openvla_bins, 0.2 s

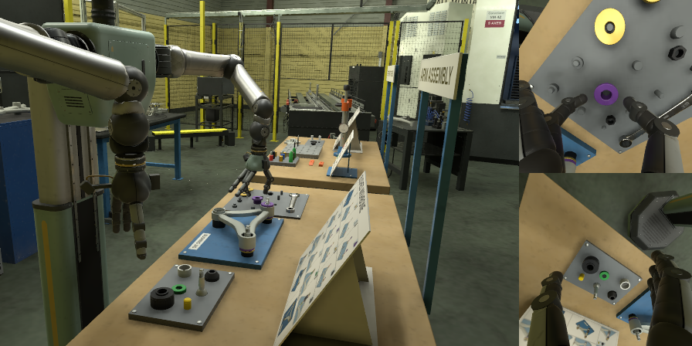R -265 134 872, -4 97 25, -47 -24 85, 126, tips 0 -75 145, 23 74 147, 0 74 147, -23 74 147. L -8 71 1579, -4 97 25, 86 -10 50, 54, tips 0 36 145, 23 -102 129, 0 -35 146, -23 -98 133. Base. Camera 499, 3 -97 -24

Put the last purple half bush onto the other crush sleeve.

128 128 128 128 128 128 255 128 128 128 128 128 128 128 128 128 128 128 128 128 128 127 128 128 128 109 128 128 128 128 128 128 128 128 128 128 128 128 128 128 128
